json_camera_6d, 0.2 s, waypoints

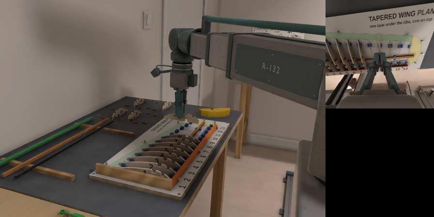R 56 13 1041, -2 96 29, 44 -25 86, 3. Camera 397, 2 -96 -29
{"arm": {"position": [0.056, 0.013, 1.041], "rotation": [-0.896, -0.147, 0.418, 0.443, -0.251, 0.861], "gripper": 0.003}}

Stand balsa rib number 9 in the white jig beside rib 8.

{"arm": {"position": [0.067, 0.039, 1.007], "rotation": [-0.922, -0.123, 0.367, 0.387, -0.256, 0.886], "gripper": 0.000}}
